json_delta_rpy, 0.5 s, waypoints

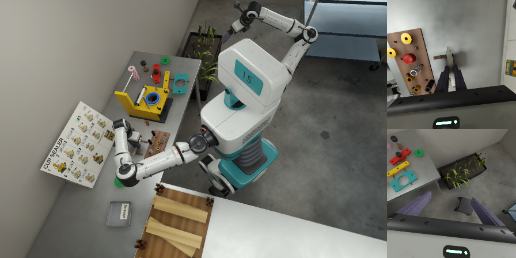R 484 -381 284, 50 0 -87, 0 -100 0, 128. L 407 456 21, -1 0 -100, 81 59 0, 15. Base. Camera -279 421 1209, 41 -22 -89, -62 -78 -9

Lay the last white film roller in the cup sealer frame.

{"left": {"position": {"x": 17.7, "y": -107.2, "z": 123.3}, "rotation": {"roll": 0.0, "pitch": -0.1, "yaw": 0.0}, "grip": 0.00}, "base": {"forward": -0.1, "left": 0.0, "turn_left": 0.0}}
